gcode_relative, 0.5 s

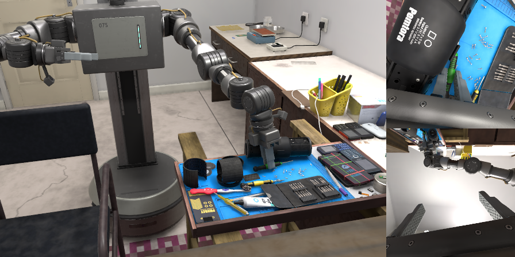R 536 -84 334, 9 99 -11, -97 6 -25, 110. L 773 425 20, 19 17 -97, 97 14 21, 15. Camera 1620 48 611, -88 15 -46, 18 98 -3

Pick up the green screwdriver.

T1 G91 G1 X15.5 Y15.2 Z-9.7 A-1.2 B-4.5 C0.1 S51.6
T2 G91 G1 X-1.1 Y-0.3 Z36.9 A0.0 B0.0 C0.0 S0.1
